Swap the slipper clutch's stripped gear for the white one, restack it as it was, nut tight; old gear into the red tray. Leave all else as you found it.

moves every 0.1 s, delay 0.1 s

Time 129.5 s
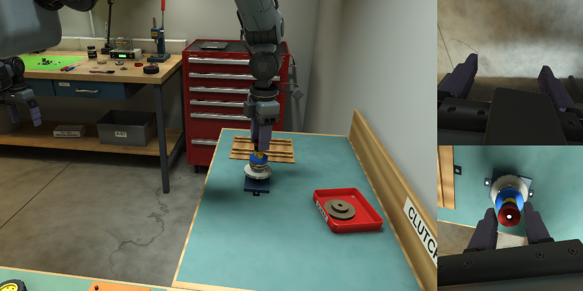C527 R528599445500600500539500408041e498472407 L317624539500600500595500470094e303578449

R500500500500449500500
R500500500500450500500
R500500500500450500500
R500500500501449500500
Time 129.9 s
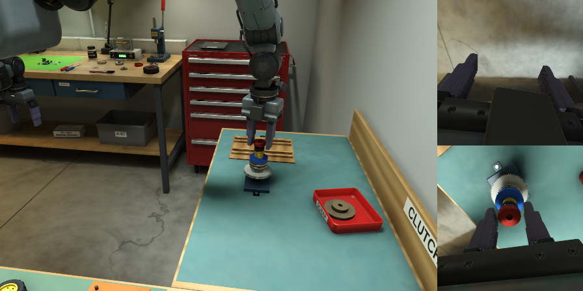C527 R528599445500600500593500462041e498469410 L317624539500600500595500470094e303578449

R500500500501449500500
R500500500500449500500e501495507
R500500500500449500500
R500500500500453500500
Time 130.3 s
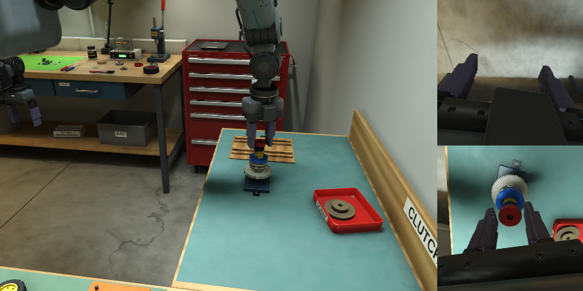C527 R528599445500600500592500539041e499467414 L317624539500600500595500470094e303578449

R500500500500471500500
R500500500
hold
R500500500500500500460
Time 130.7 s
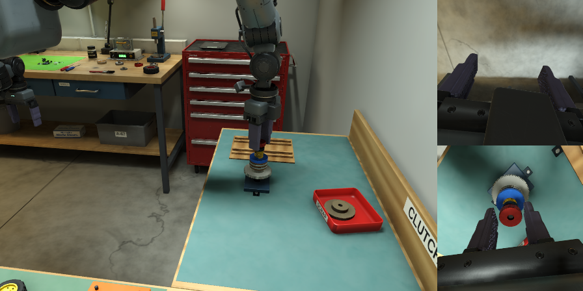C527 R528599445500600500566500576041e499465416 L317624539500600500595500470094e303578449

hold
hold
hold
hold
hold
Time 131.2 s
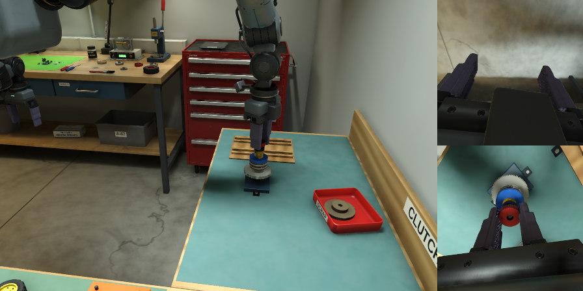C527 R529599445500600500565500576029e499465416 L317624539500600500595500470094e303578449

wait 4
R499500499
hold
hold
R499500499500522500500
R499500499500543500500
R499500499500549500500
R499500499500550500500e498507488
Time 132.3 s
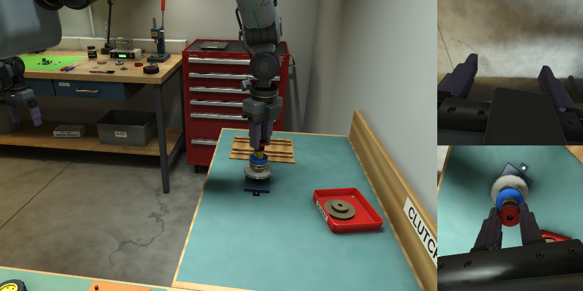C527 R528599445500600500586500551029e499466415 L317624539500600500595500470094e303578449

R499500499500551500500
R499500499500551500500
R500500499500550500500
R500500499500550500500
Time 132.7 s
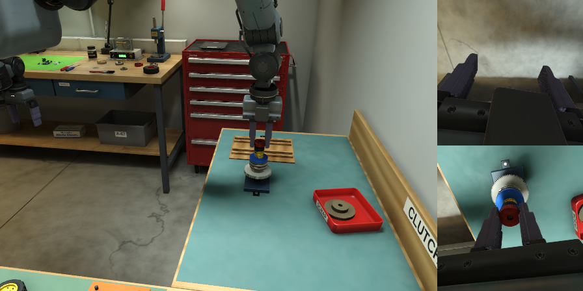C527 R528599445500600500595500468029e498469410 L317624539500600500595500470094e303578449

R500500499500550500500
R500500499500550500500
R500500499500550500500e498508491
R500500499500550500500
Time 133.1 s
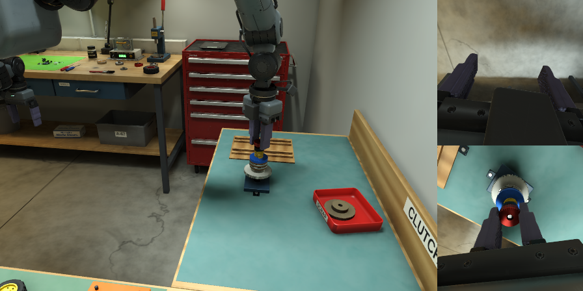C527 R528599445500600500545500411029e498472407 L317624539500600500595500470094e303578449

R500500499500550500500
R500500499500550500500
R500500499501550500500
R500500499501550500500
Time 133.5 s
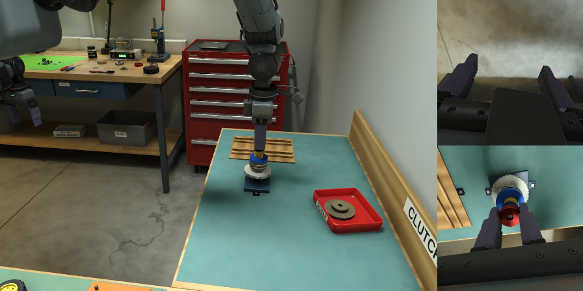C527 R528599445500600500480500402029e497474405 L317624539500600500595500470094e303578449

R500500498501550500500e498507492
R500500498501549500500
R500500498500549500500
R500500498500550500500
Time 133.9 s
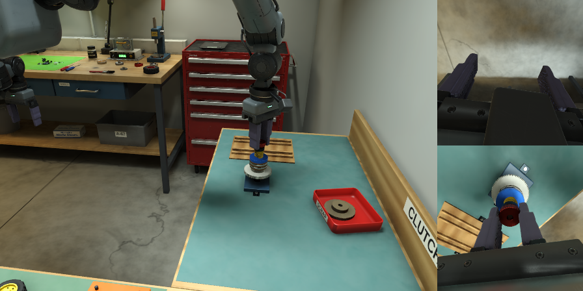C527 R528599445500600500418500443029e497477402 L317624539500600500595500470094e303578449

R500500498500550500500
R500500498500550500500e497507492
R500500498500550500500
R500500498500550500500
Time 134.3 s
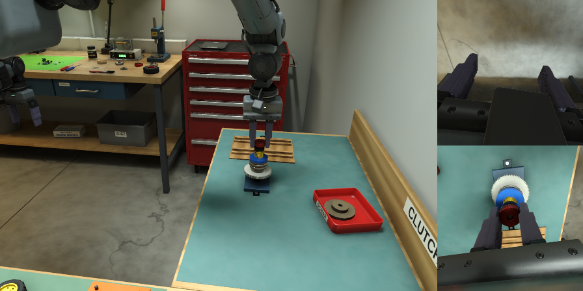C527 R528599445500600500403500526029e496481399 L317624539500600500595500470094e303578449

R500500498500550500500
R500500498500550500500
R499500498500545500500
R499500498500539500500e498506495
